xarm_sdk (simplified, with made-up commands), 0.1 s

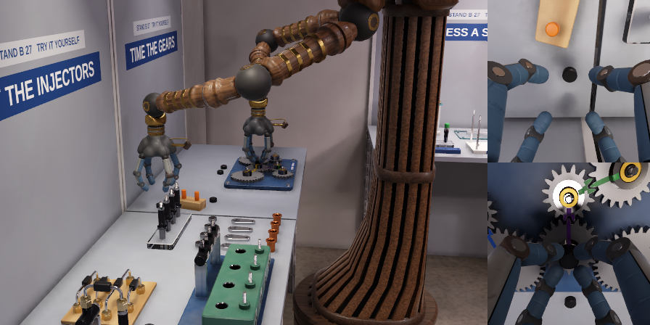R 458 -63 74, 0 0 -100, 70 71 0, 26, tips 0 -22 177, 22 1 177, -1 24 178, -24 0 178. L 758 353 88, 0 0 -100, -71 71 0, 78, tips 0 49 179, 49 0 179, 0 -49 179, -49 0 179. Base. Camera 162 2208 742, 15 -95 -29, -99 -15 0
right.set_servo_cartesian([458.0, -62.8, 74.1, -179.9, 0.0, 135.4])
right.set_gripper_position(114)
right.move_thumb(0.0, -22.1, 177.1)
right.move_index(21.7, 0.6, 176.8)
right.move_middle(-1.2, 23.6, 177.6)
right.move_ring(-23.8, -0.1, 178.1)
left.set_servo_cartesian([757.8, 353.1, 88.4, -180.0, 0.2, -134.8])
left.set_gripper_position(337)
left.move_thumb(0.0, 48.6, 178.9)
left.move_index(48.7, 0.2, 178.9)
left.move_middle(0.0, -48.6, 178.8)
left.move_ring(-48.7, -0.2, 178.7)
base.move(0.0, 0.0, 0.0)

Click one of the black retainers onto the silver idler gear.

right.set_servo_cartesian([476.1, -62.5, 94.6, -179.9, 0.1, 135.4])
right.set_gripper_position(162)
right.move_thumb(0.0, -31.2, 178.1)
right.move_index(31.6, 0.6, 177.8)
right.move_middle(-0.2, 32.6, 177.7)
right.move_ring(-32.8, -0.1, 178.1)
left.set_servo_cartesian([757.9, 353.1, 88.3, -180.0, 0.2, -134.8])
left.move_thumb(0.0, 48.7, 179.0)
left.move_index(48.8, 0.2, 178.8)
left.move_middle(0.0, -48.8, 178.8)
left.move_ring(-48.5, -0.2, 178.3)
base.move(0.1, 0.1, 0.0)
